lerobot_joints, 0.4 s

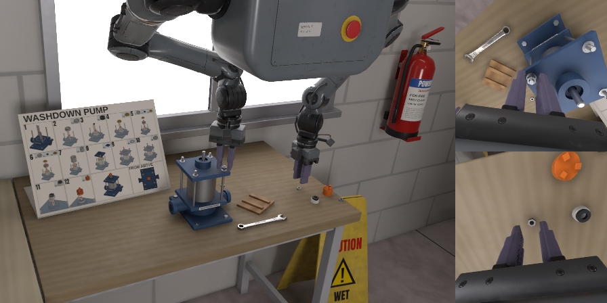R joints 60 50 -123 81 -32 -11 31, 350 -382 827, 0 0 -100, -100 0 0, 28. L joints 62 1 -106 88 -73 -27 134, 306 -49 955, 0 0 -100, 68 74 0, 20. Torso joints 645. Base. Camera -747 577 1570, 78 -47 -42, -48 -87 9
{"right_j1.pos": 59.8, "right_j2.pos": 49.7, "right_j3.pos": -122.6, "right_j4.pos": 81.1, "right_j5.pos": -32.3, "right_j6.pos": -11.5, "right_j7.pos": 31.3, "right_grip.pos": 30, "left_j1.pos": 62.3, "left_j2.pos": 1.2, "left_j3.pos": -105.9, "left_j4.pos": 88.3, "left_j5.pos": -72.6, "left_j6.pos": -27.3, "left_j7.pos": 134.2, "left_grip.pos": 22, "t1.pos": 645.4, "forward.pos": 0.0, "left.pos": 0.0, "turn_left.pos": 0.0}

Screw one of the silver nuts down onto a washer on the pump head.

{"right_j1.pos": 59.8, "right_j2.pos": 49.8, "right_j3.pos": -122.6, "right_j4.pos": 81.1, "right_j5.pos": -32.3, "right_j6.pos": -11.5, "right_j7.pos": 31.3, "right_grip.pos": 30, "left_j1.pos": 60.8, "left_j2.pos": 1.7, "left_j3.pos": -103.9, "left_j4.pos": 88.0, "left_j5.pos": -74.1, "left_j6.pos": -28.7, "left_j7.pos": 143.7, "left_grip.pos": 11, "t1.pos": 645.3, "forward.pos": 0.0, "left.pos": 0.0, "turn_left.pos": 0.0}
